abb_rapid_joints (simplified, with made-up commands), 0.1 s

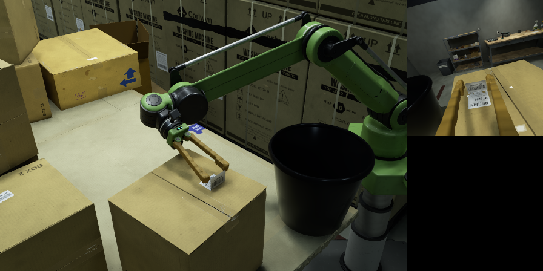R joints -26 50 102 69 108 -97, 721 572 1256, -67 66 -33, 70 71 0, 55. Torso joints 298. Camera 712 1433 1912, 3 -84 -54, -100 -3 -2
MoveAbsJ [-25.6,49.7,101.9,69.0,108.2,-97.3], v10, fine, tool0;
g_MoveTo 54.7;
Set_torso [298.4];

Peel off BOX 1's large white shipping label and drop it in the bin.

MoveAbsJ [-25.2,50.7,103.4,73.4,109.1,-96.2], v200, fine, tool0;
g_MoveTo 50.1;
